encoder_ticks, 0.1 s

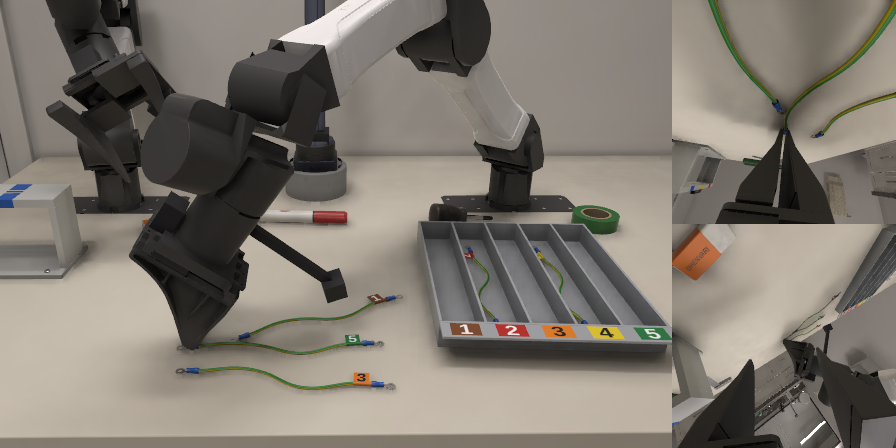R joints 12 -58 146 47 71 19, 213 -197 123, 59 46 -67, -18 88 45, 75. L joints 43 51 60 42 66 -39, 438 -109 14, 3 -59 -81, 100 5 0, 5. Camera 924 21 344, -92 1 -40, 1 100 0
2189,1383,3706,2586,2860,2266,75,2533,2625,2728,2527,2795,1609,5

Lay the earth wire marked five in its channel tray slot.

2189,1383,3706,2586,2860,2266,75,2533,2625,2725,2534,2795,1608,4
